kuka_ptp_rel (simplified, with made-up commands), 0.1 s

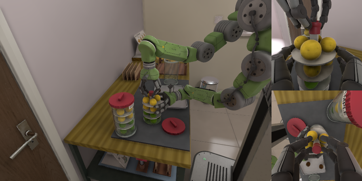R joints -47 49 -1 62 124 143 161, 477 222 208, 0 0 -100, 99 15 0, 20, tips 18 -18 146, 18 17 147, -18 19 147, -18 -20 147. L joints -38 -17 24 66 59 102 -15, 484 200 128, 69 72 -3, 72 -69 0, 100, tips 19 51 147, 18 -65 145, -18 -71 147, -18 71 147. Torso joints 835. Base. Camera 184 861 632, 45 -74 -50, -88 -47 -8

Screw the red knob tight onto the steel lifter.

R: GRIP(20.1)
R: SET_middle({middle_x 0.0, middle_y -1.4, middle_z 0.6})
R: SET_ring({ring_x 0.0, ring_y 1.7, ring_z -0.1})
L: GRIP(84.5)
